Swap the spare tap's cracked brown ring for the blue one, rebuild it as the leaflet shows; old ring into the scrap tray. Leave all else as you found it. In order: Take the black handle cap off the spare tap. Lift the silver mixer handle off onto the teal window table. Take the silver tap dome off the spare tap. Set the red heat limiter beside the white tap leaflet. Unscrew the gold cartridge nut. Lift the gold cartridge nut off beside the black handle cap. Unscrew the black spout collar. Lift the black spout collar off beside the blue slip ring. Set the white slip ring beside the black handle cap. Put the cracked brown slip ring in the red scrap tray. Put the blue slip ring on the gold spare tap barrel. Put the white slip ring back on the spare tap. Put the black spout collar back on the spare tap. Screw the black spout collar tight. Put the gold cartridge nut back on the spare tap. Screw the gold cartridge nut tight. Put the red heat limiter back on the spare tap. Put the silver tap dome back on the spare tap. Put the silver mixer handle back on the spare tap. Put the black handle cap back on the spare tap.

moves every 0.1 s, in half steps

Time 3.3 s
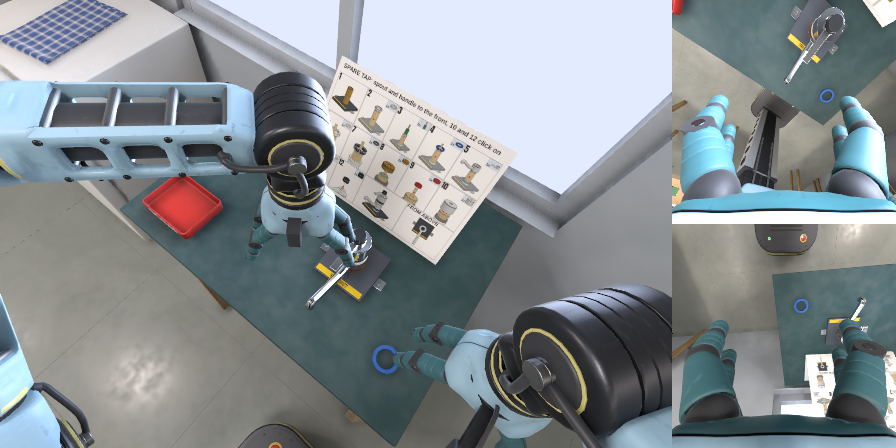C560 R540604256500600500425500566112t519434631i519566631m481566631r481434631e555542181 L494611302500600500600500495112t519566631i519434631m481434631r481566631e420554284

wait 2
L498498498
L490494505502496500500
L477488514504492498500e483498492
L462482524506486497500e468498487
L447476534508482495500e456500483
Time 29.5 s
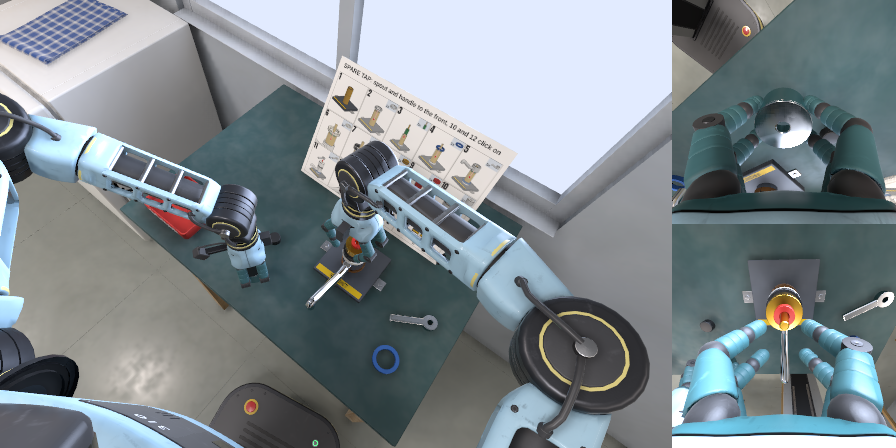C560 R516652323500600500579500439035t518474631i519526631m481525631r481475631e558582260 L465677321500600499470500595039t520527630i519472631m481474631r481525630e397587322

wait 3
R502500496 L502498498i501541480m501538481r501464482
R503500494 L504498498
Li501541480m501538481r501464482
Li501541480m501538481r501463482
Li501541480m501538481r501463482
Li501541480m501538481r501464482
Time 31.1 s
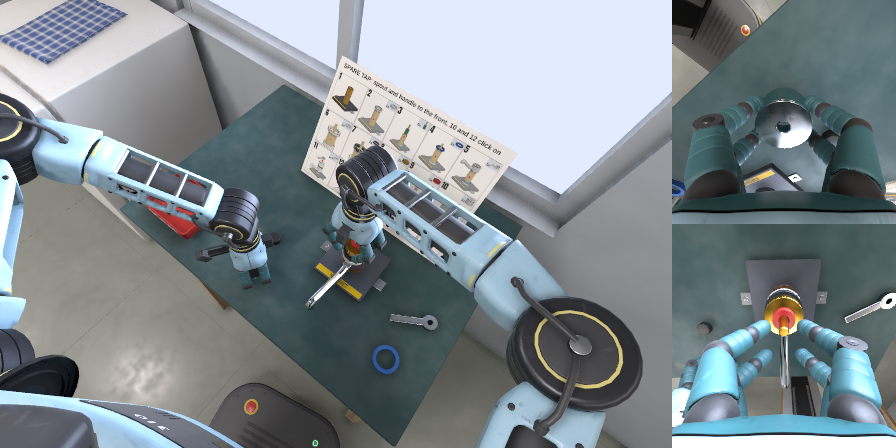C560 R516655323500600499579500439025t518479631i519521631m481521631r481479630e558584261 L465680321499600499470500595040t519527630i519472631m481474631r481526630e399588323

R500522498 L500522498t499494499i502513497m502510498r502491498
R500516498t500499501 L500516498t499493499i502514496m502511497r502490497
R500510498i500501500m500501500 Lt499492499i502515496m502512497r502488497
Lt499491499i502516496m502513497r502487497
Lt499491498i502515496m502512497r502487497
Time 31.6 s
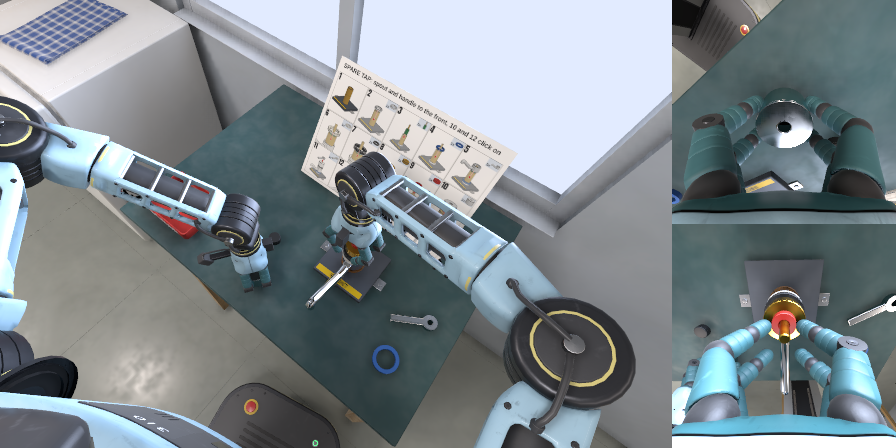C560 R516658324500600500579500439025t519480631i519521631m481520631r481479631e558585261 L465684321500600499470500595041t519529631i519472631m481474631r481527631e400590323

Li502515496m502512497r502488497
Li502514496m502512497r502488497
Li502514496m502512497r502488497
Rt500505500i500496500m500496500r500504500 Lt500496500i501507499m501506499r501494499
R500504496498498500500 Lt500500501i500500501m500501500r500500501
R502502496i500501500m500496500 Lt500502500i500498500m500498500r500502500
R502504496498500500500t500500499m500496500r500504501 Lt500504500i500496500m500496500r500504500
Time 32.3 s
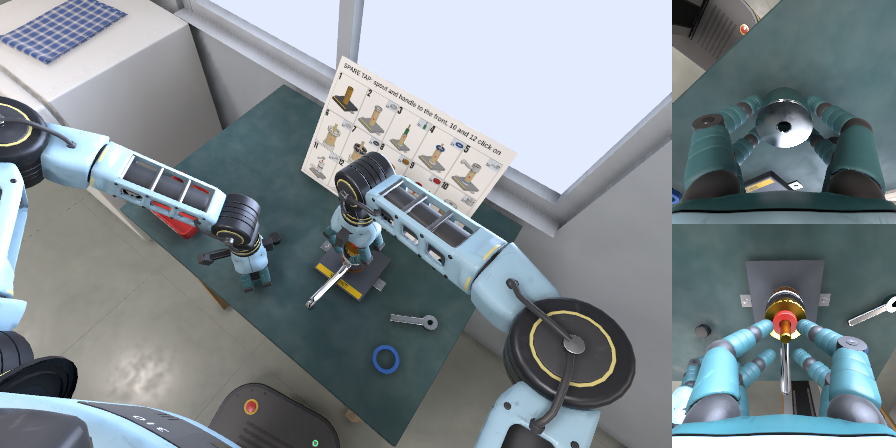C560 R516658324500600501580500439023t519482631i519521631m481517631r481483630e558585261 L465684321500600500470500595044t519530632i519470632m481472631r481528631e400590323

Rt500502499i500498499m500499499r500501500 Lt500504500m500496500r500504500
Rt500505498i500491498m500495498r500505498 Lt500503500i500497500r500503500
R502496496t500509498i500487497m500491496r500509496 L502482498m500497500r500503500
R500486496t500509497i500486496m500490496r500510496 L500454498m500497500
R500470496 L502418498500504500500r500502500
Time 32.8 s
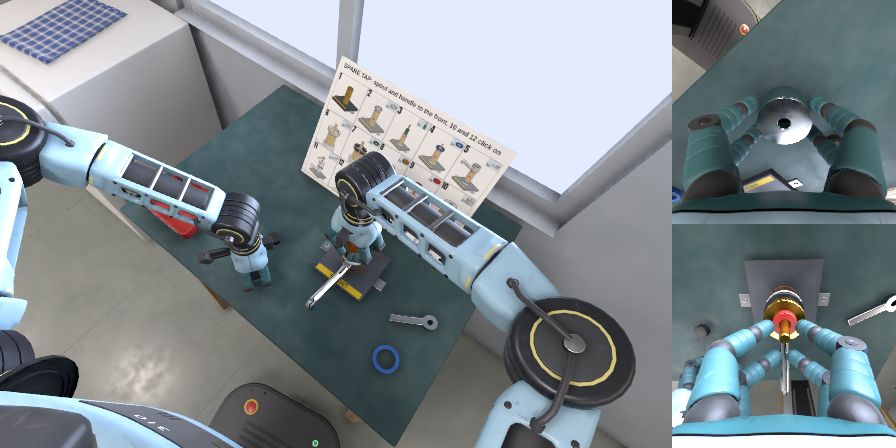C560 R516657324500600500579500439020t519483631i519519631m481509628r481491628e558585261 L465682321500600500470500595052t519534631i519466631m481468631r481532631e399589323

R500450496t500506498i500491497m500500501r500499500 L504384498500512500500
R502434496t500503499i500495498m500505502r500494502 L514366499500534500500
R502424498i500495499m500505502 L526360499500566500500
R506424495 L540374502500598502500
R513428495500496500500 L551394505500622502500
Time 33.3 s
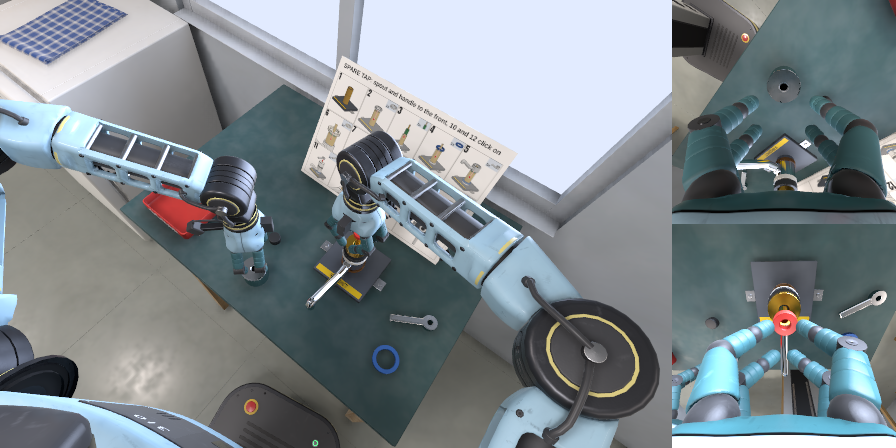C560 R516646323500600500579500439021t519483630i519520631m481511629r481488629e558580260 L468658321500600500497500600052t519534631i519466631m481466631r481533631e395580320

R531444489500490500500 L557420504500636500500
R553460484500482500500 L561438506500642500500e551486505
R572478476500476500500 L561454504500644500500e553492506
R586488473500472500500 L561466504500644500500e557498506
R591496470500470500500 L561474504500644498500e555504506
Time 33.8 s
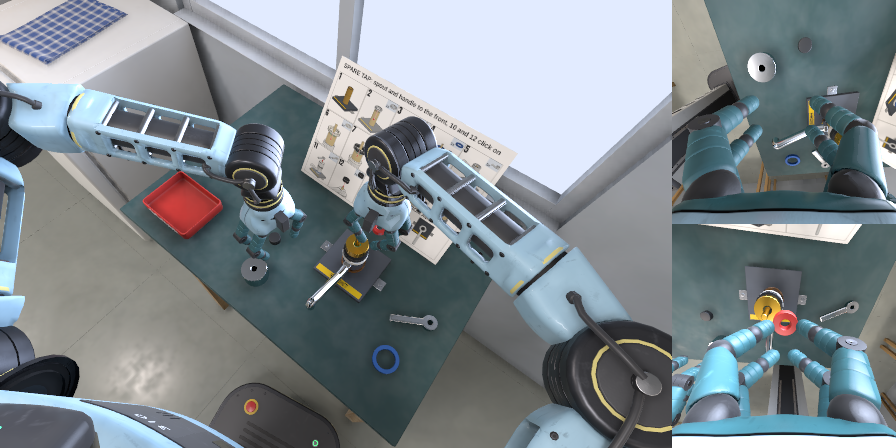C560 R526638321500600500586501448021t519483630i519520631m481512629r481487629e564578254 L480646323499600500578501562052t519534631i519466631m481466631r481533631e405578321

R593502470498470498500i500492498m500499500r500501500 L559480504500646498500
R592508472498470498500t500505499i500491497m500498499r500502499 L559486506500646498500
R590514472500470498500i500490497m500497499r500504499 L557490506502646498500
R588522473500470500500t500507498i500489496m500496498r500504498 L559494506502644498500
R584532473500470500500t500506498i500491497m500498499r500502499e534518460 L557496506502644498500
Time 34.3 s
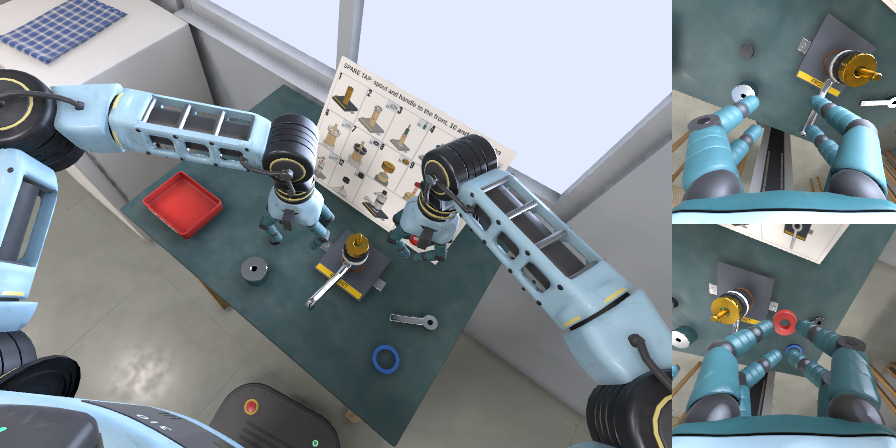C560 R544640316500600500594500467020t519483631i519519631m481509628r481490628e573580245 L491643324500600500596500470052t519534631i519466631m481466631r481533631e415580322

R580546475500472500500t500503499i500494498m500503501r500497501e529520467 L559498506500644498500
R570558478500476498500 L559498506500646498500
R560570479500480498500 L557500506500646498500
R548578483500484498500m500501501 L557500506500646498500
R537584486500488500500 L557500506500644498500e559512488
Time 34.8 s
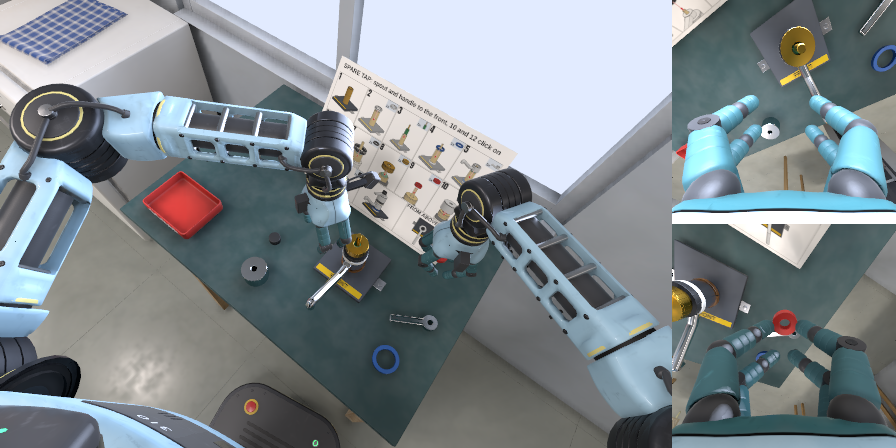C560 R558651312500600500598500482021t519483631i519520631m481512629r481487629e578585239 L503643326500600500529500404052t519534631i519466631m481466631r481533631e427584322

R525588491500490500500 L557498506500644498500
R515592492 L557500506502644498500
R508594495t500505499i500493498m500499499r500501500 L557502506502646496500
R502590496i500491498m500497499r500503500 L555518504502640498500
R500582498t500506499i500490497m500496499r500504499 L551540505500630498500
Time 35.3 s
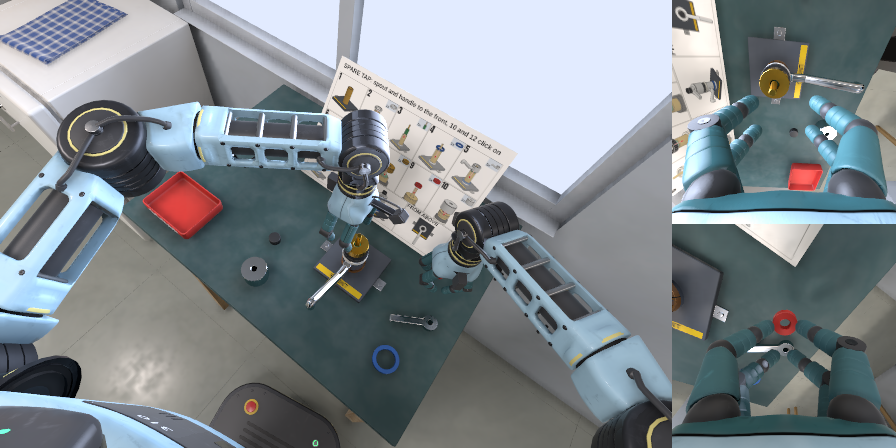C560 R561669311500600499599500487021t519483631i519520631m481511629r481488629e579593239 L515643327500600500438500421052t519534631i519466631m481466631r481533631e438587319

R498570498t500507497i500488496m500496498r500504498 L539560504500604498500
R498556498t500508497i500487496m500496498r500504498 L522570502500566498500
R496538498t500508497i500487495m500496498r500504498 L508560499
R496520498t500505499i500491497m500501501r500499501 L500540500
Rt500502500i500494498m500505502r500495502 L498520498
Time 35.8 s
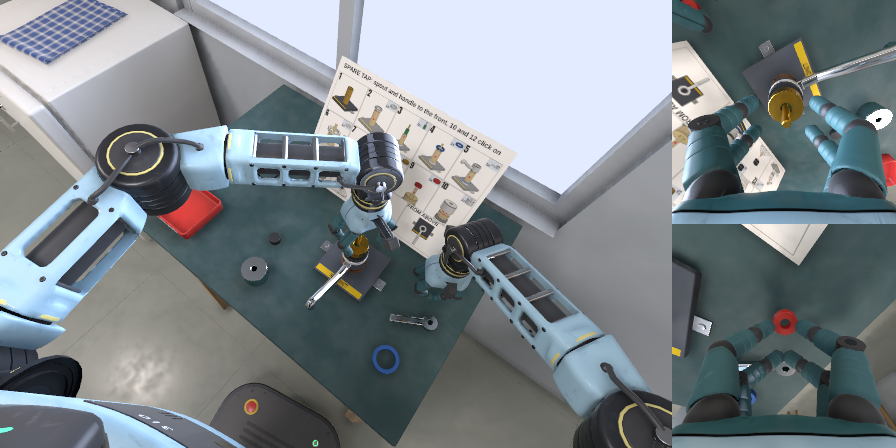C560 R561680311500600499599500487020t519483631i519519631m481507627r481492628e578598241 L520654328500600499410499457052t519534631i519466631m481466631r481533631e444594317

L498508498
Rt500504499
hold
hold
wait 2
L494498499
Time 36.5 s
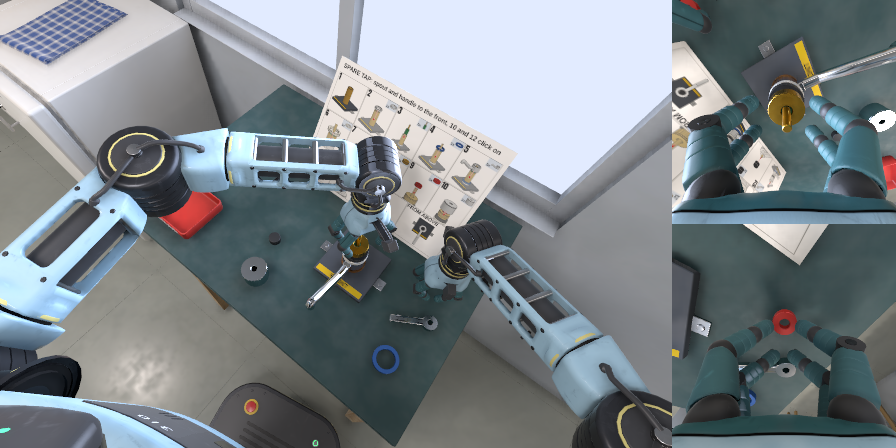C560 R561680311500600500599500487021t519482631i519519631m481511629r481488629e578598241 L520656328500600499410500457052t519534631i519466631m481466631r481533631e444594317

R496498500
L494498499
hold
hold
hold
R496508500 L494510499t500495500i500505500m500505500r500495500
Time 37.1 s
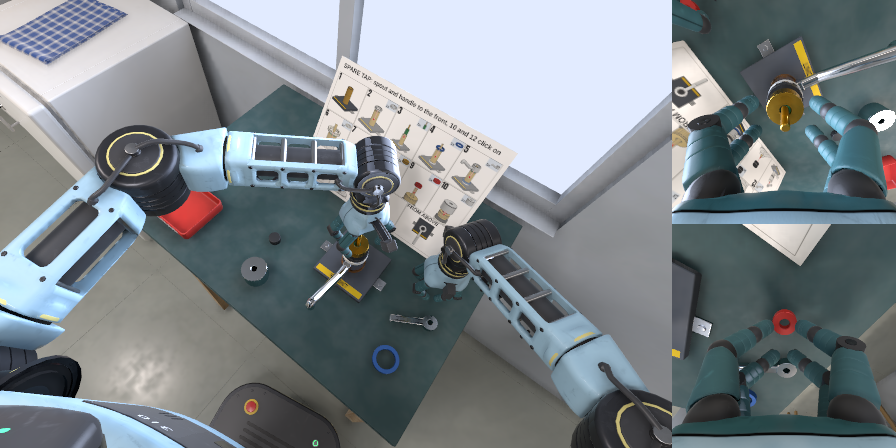C560 R561680311500600500599500487021t519482631i519519631m481512629r481488629e578598241 L520656328500600499410500457052t519534631i519466631m481466631r481533631e444594317

R496518500 L494520499
R496524500 L494528499t500495500i500505500m500505500r500495500
R496522500 L496528500
R498520500 L496524500t500494499i500509499m500508499r500492499
R498516498 L498520498t500498499i500503499m500502499r500497499
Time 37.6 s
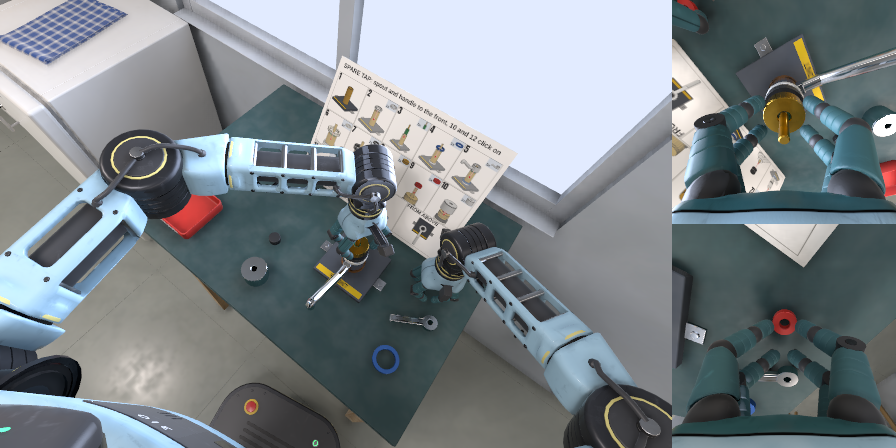C560 R561685311500600500599500487021t519482631i519519631m481512629r481488629e577600242 L519661328500600499410500457036t519526631i519474631m481474631r481526631e443596317

R498510498 L496514498i500501500m500501500r500500501
Lt500501500i500498500r500502500
Lm500499501
Lr500501500
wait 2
Rt500502499i500497499 Lt500496500i500505500m500505500r500495500
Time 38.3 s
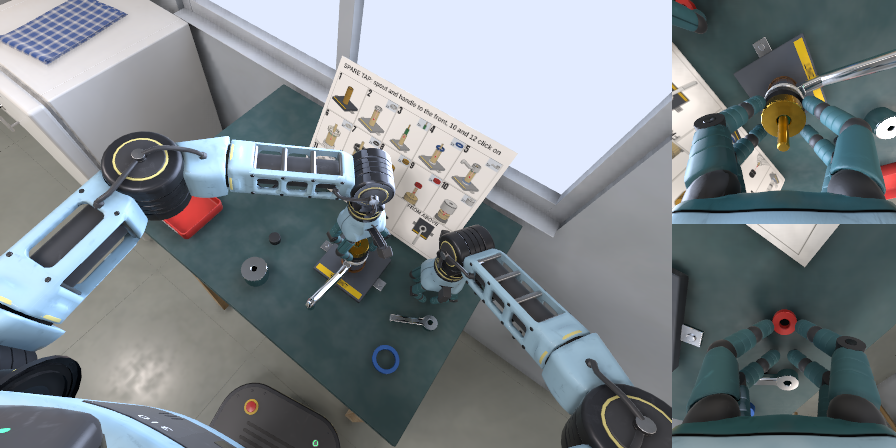C560 R561686311500600500599500487021t519482631i519519631m481512629r481488629e577601243 L519662328500600499410500457037t519527631i519473631m481473631r481527631e443597318

R498498498500498500500t500499500i500499500 L498498498500498500500r500495500
Rt500498500i500502500m500502500r500498500 Lt500496500i500505500m500505500r500495500
R498494498500500500500t500496500i500504500m500505500r500495500 L498498498500494500500t500501500i500499500m500505500r500495500
R496468498500504500500t500490500i500511500m500513501r500488501e502480498 L498500498502486500500t500496499i500507498m500507498r500493498
R496434496500514500500t500488500i500512500m500516502r500485502 L498500498502472500500t500486495i500522492m500520492r500480492
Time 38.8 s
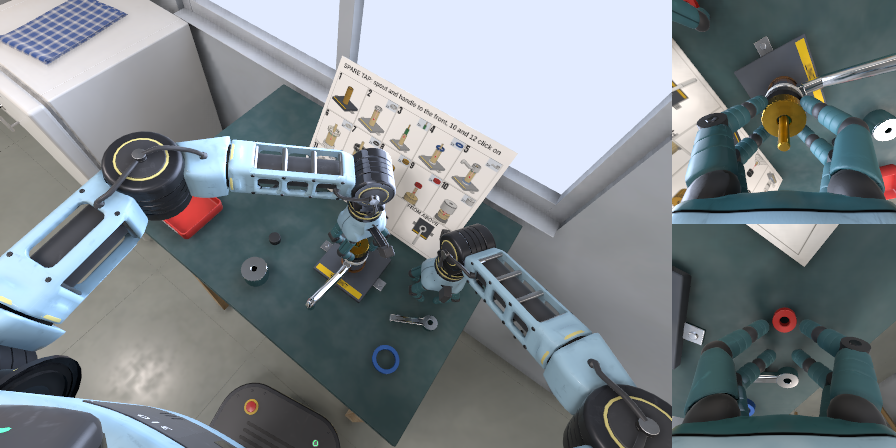C560 R561684311500600500599500486035t519475631i519526631m481519630r481480630e577600242 L519662328500600500412500453031t519524631i519476631m481479631r481522631e443597317

R493400489500544498500i500507500m500514501r500487501 L498498498500448500500t500482494i500528489m500526489r500475489
R492382479500580498500t500496500m500509501 L498498498500422500500i500526490
R489388471500614500500r500495500 L498498498500392500500t499484495m500523490
R486402465500634500500 L498496496500370500500t499483494i500527489m500524489r500475489
R484422463500646500500e509458471 L498496496500356500500t499481493i500530487m500527487r500472487
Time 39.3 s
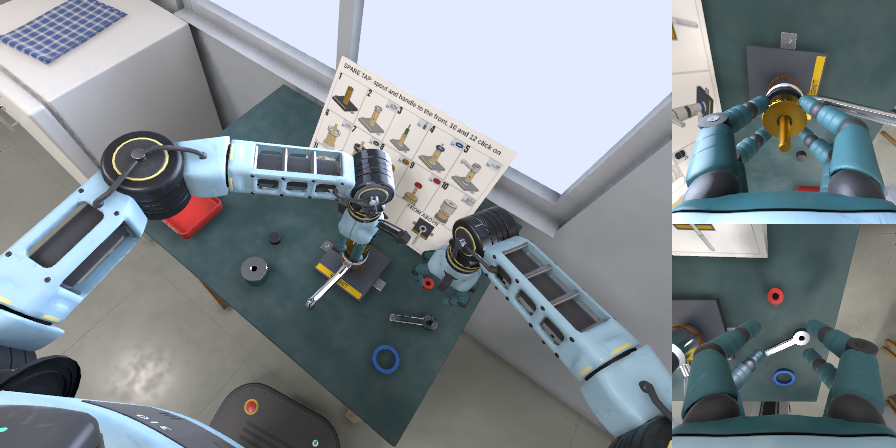C560 R559664307500600501574500433046t519468631i519531631m481530631r481469631e580591236 L519662328500600500454500411028t520522630i519478631m481481630r481520630e444597317

R484436463498650500500 L498496498500348500500t499478492i500533484m500530485r500469485
R484446463498652502500 L498498498500346500500t499477491i500534483m500532483r500467483
R486452463498652502500 L498498498500344500500
R486460463498652502500 L500496500500344500500t499478491e506492497
R486464463498650500500 L500496500500344502500
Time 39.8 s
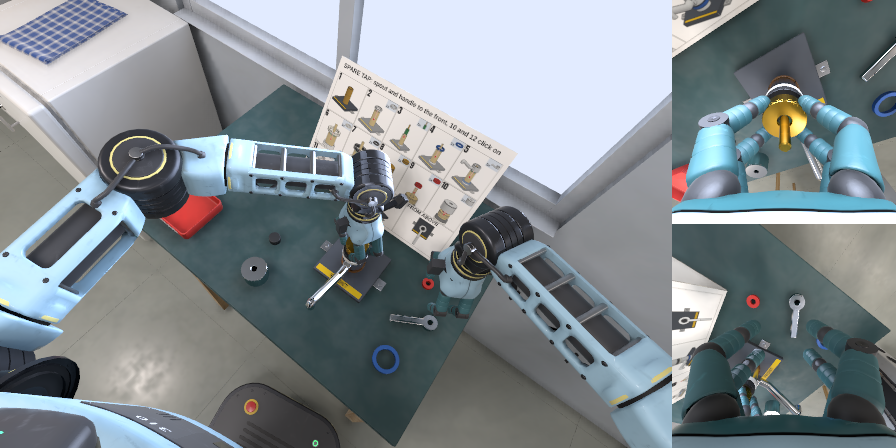C560 R557654300500600501482501402046t519468631i519531631m481531631r481469631e582585230 L519662328500600500553500415028t520522630i519478631m481481630r481520630e443596318

R486468463498650500500e503478475 L500496500500344502500
R486470463498650500500e503478475 L500496502500344502500
R484474463498650500500e503480475 L498498502500344500500
R484476465498644500500e503484475 L498498502502344500500
R487480469498624500500e502486480 L498498502500344500500
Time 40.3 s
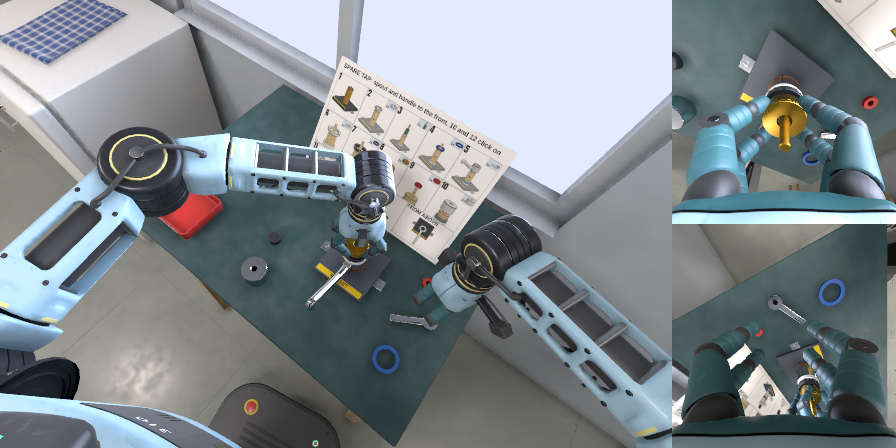C560 R554649293500600500408500461046t519468631i519531631m481531631r481469631e583581224 L519662328500600500600500503028t520522630i519478631m481481630r481520630e444594317

R489484477500600500500 L498496504500342500500
R490488485500564500500 L496496504500342500500
L496496504500344502500
L496498504500344502500e507484493
L494498503500344502500
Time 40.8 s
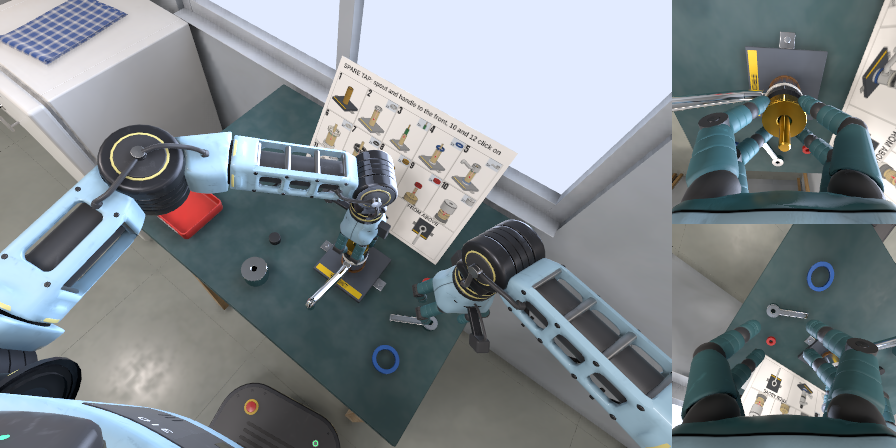C560 R553647291500600500400500496046t519468631i519531631m481531631r481469631e584579222 L519662328500600500548500588028t520521630i519478631m481481630r481519630e445593317

L494496503500344500500
L494496503500344500500
R496498500500500500500 L492498501500344500500
L492498501500344500500
L492496501500344502500
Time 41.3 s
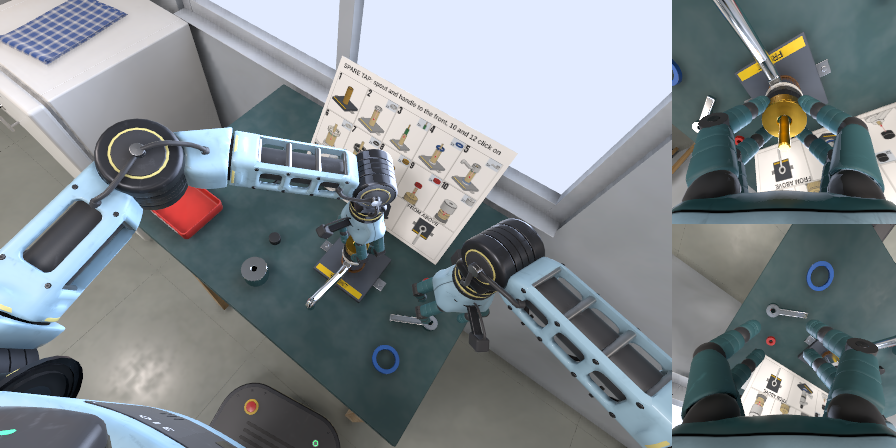C560 R553647291500600500400500496046t519468631i519531631m481531631r481469631e584580222 L520662328500600500448500586028t520521630i519478631m481481630r481519630e445590316

L492496499500348502500
L494498499500366502500
L494498499500390500500
L494498499500428500500
Li501535482m501532483r501469484
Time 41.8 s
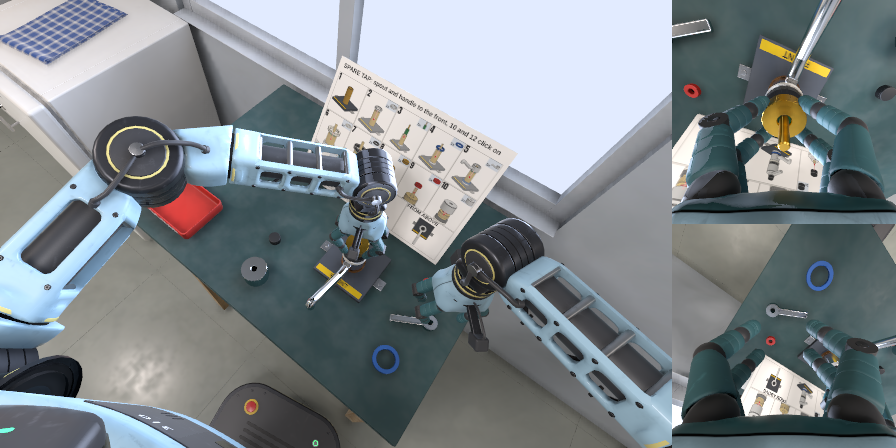C560 R553647291500600500400500496046t519468631i519531631m481531631r481469631e584580222 L519662328500600500403500525028t520521630i519478631m481481630r481519630e446588315

hold
hold
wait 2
L494498497500502500500t499483494i501527488m501525488r501476489
L494498497500510500500t500494498i500510497m500509497r500491497
L494498497500536500500t500501500i500499500m500499500r500501500
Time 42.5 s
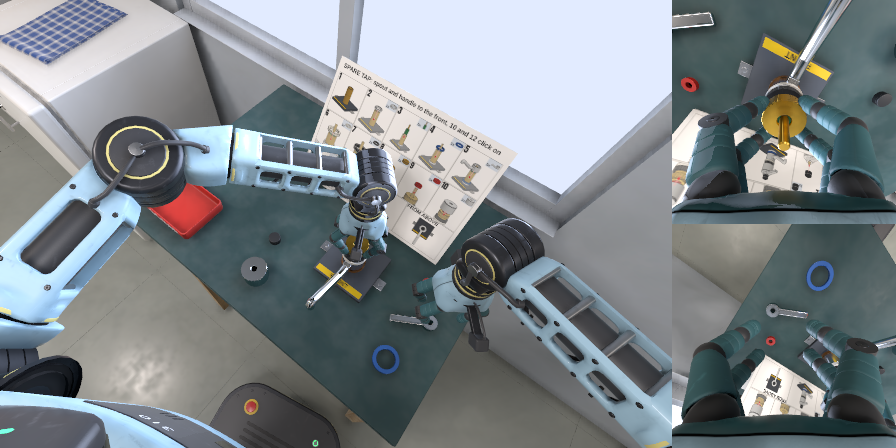C560 R553647291500600500400500496046t519468631i519531631m481531631r481469631e584580222 L519662328500600500402500522029t520522630i519477631m481480630r481520630e446588315

L496498496500568500500t500503500i500497500m500497500r500503500
L496498496500604500500t500503500r500503500
L496498496500630500500
L496498498500646500500
L496498498500652500500t500499500
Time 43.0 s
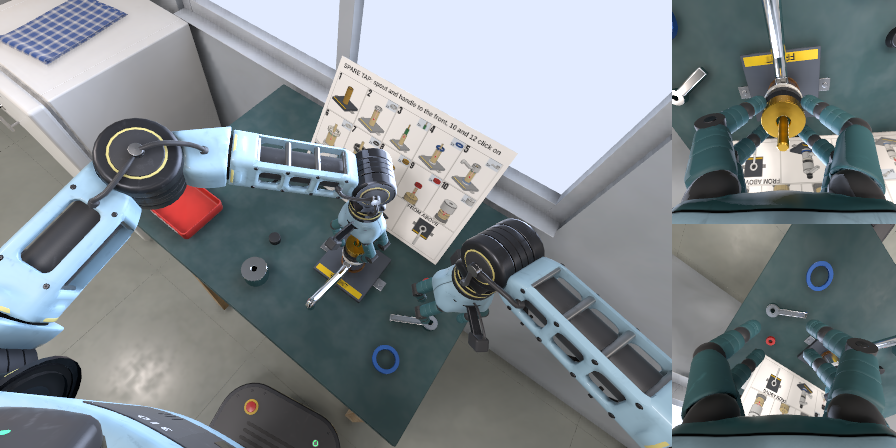C560 R553647291500600500400500496046t519468631i519531631m481531631r481469631e584580222 L519662328500600500435500576035t520525630i519474631m481476631r481524630e445589316

L496500498500654500500t500499500
L496500498500656498500
L496500498500656498500
L496500498500656498500m500502499
L496498500500656498500
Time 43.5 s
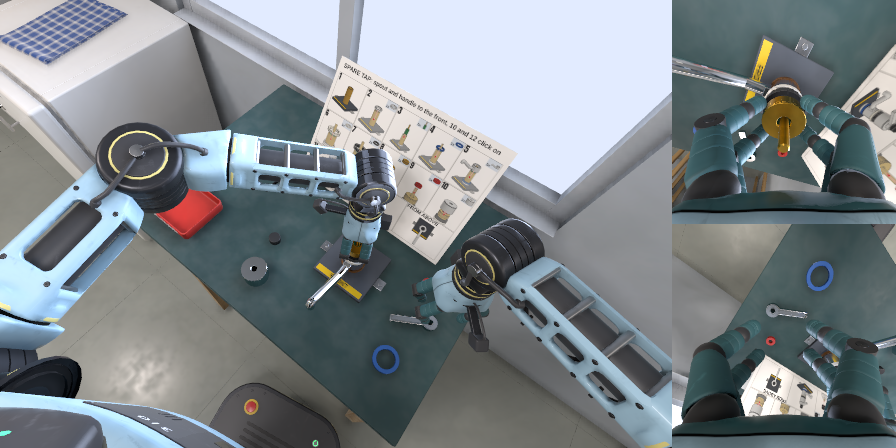C560 R553647291500600500400500496046t519468631i519531631m481531631r481469631e584580222 L519662328500600500533500595034t520524630i519474631m481476631r481524630e444592317

L498498500502656498500m500502499
L498498500502656498500r500498499
L496500498502656500500
L496500498500656500500m500503500r500499500
L496498500500656500500
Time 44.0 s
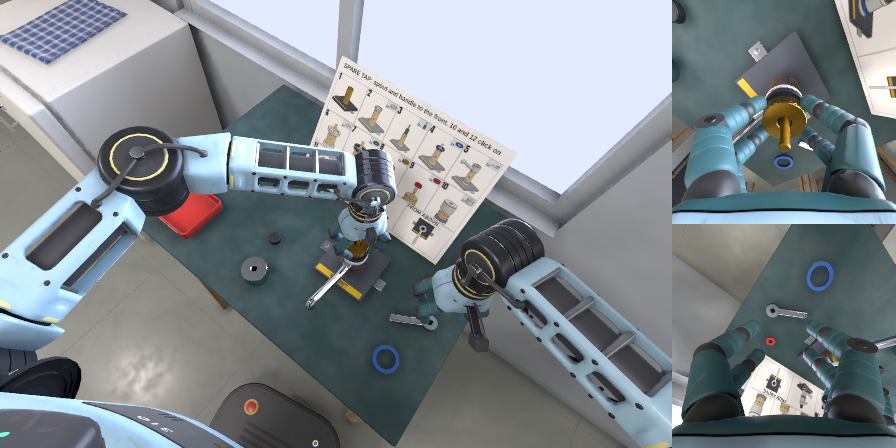C560 R553647291500600500400500496046t519468631i519531631m481531631r481469631e584580222 L519662328499600500598500519034t520524630i519474631m481477630r481524630e444594317

L498498500500656498500r500498500
L496498500500656498500e500500500
L498500498500656498500
L498498500500656498500
L498500498500656498500r500497499
